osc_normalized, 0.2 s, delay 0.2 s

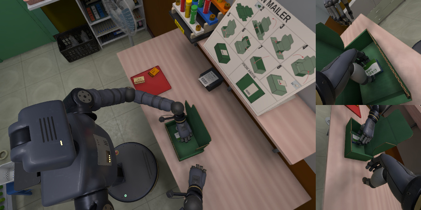R 470 -210 968, 18 -2 -98, 47 88 7, 29, tips 14 25 125, 21 69 125, 4 69 126, -13 70 122, -27 73 109. L 491 25 881, 0 0 -100, -5 100 0, 46, tips 15 -15 125, 21 -76 126, 4 -76 125, -13 -75 122, -28 -71 109. Base. Camera 353 -186 1926, 6 40 -91, 95 -31 -7

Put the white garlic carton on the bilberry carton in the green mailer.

[0.000, 0.000, 0.000, 0.000, 0.000, 0.000, 0.38, 0.000, 0.000, 0.000, 0.000, 0.000, 0.000, 0.000, 0.000, 0.000, 0.000, 0.000, 0.000, 0.000, 0.000, 0.000, 0.000, -0.001, -0.005, 0.000, 0.000, 0.000, 0.00, -0.007, 0.088, 0.008, 0.002, -0.060, 0.007, -0.001, -0.034, 0.005, 0.000, -0.018, 0.000, 0.000, -0.014, 0.000, 0.000, 0.000, 0.000]
